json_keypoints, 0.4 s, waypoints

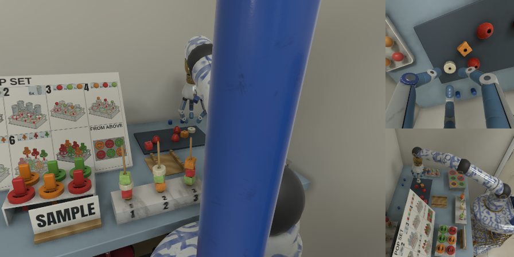R 682 -178 69, 7 -3 -100, 76 65 3, 38, tips 0 -27 147, 23 14 147, -24 14 147. Base. Camera -178 248 438, 82 -41 -40, -43 -90 5
{"arm": {"points": [674.0, -173.8, 188.5, 660.0, -196.6, 68.0, 704.4, -158.6, 69.8], "thumb": [0.0, -27.4, 146.9], "index": [23.3, 13.7, 146.6], "middle": [-23.6, 13.5, 146.6]}, "base": [0.0, 0.0, 0.000]}

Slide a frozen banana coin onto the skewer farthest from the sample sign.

{"arm": {"points": [675.0, -172.5, 148.3, 659.9, -196.1, 28.0, 704.8, -157.7, 29.3], "thumb": [0.0, -27.6, 146.9], "index": [23.6, 13.9, 146.7], "middle": [-24.3, 13.6, 146.8]}}
